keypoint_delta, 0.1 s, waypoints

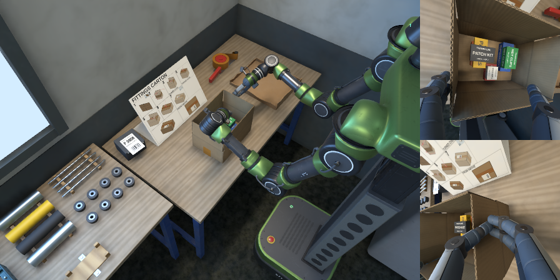R 141 1179 1130, -61 79 -11, 52 50 69, 0, tips 0 -3 144, 12 5 146, -12 5 146. L 63 1150 901, 6 93 37, 56 -34 76, 126, tips 0 75 146, 12 -74 147, -12 -75 146. Base. Camera 1368, 0 82 58, 100 -1 0

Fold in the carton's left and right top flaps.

R478513471498498496503502503t500500500i500500499m500499500 L519514525499498501500499501i500500500m500501500 B500499500
